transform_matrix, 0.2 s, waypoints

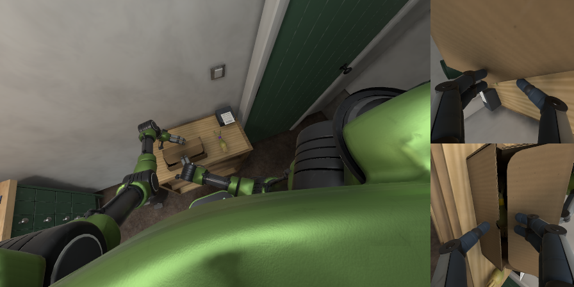R 400 61 121, 75 11 -65, 64 9 76, 41, tips 0 -30 145, 12 30 146, -12 27 146. L 537 60 129, -30 -71 -63, 44 49 -76, 50, tips 0 33 146, 12 -34 146, -12 -33 147. Base. Camera 90 -18 1027, 38 -13 -92, -33 -95 0
right matrix: -0.145 0.640 0.754 0.400 0.989 0.094 0.111 0.061 0.000 0.763 -0.647 0.121; gripper: 0.041; thumb: 0.000 -0.030 0.145; index: 0.012 0.030 0.146; middle: -0.012 0.027 0.146
left matrix: -0.848 0.438 -0.299 0.537 0.503 0.486 -0.715 0.060 -0.168 -0.757 -0.632 0.129; gripper: 0.050; thumb: 0.000 0.033 0.146; index: 0.012 -0.034 0.146; middle: -0.012 -0.033 0.147
base: 0.000 0.000 0.000

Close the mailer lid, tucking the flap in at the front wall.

right matrix: -0.146 0.649 0.746 0.394 0.989 0.093 0.113 0.061 0.004 0.755 -0.656 0.103; gripper: 0.040; thumb: 0.000 -0.029 0.145; index: 0.012 0.029 0.146; middle: -0.012 0.026 0.147
left matrix: -0.765 0.575 -0.289 0.530 0.577 0.413 -0.705 0.063 -0.286 -0.706 -0.648 0.126; gripper: 0.048; thumb: 0.000 0.032 0.146; index: 0.012 -0.033 0.146; middle: -0.012 -0.033 0.146
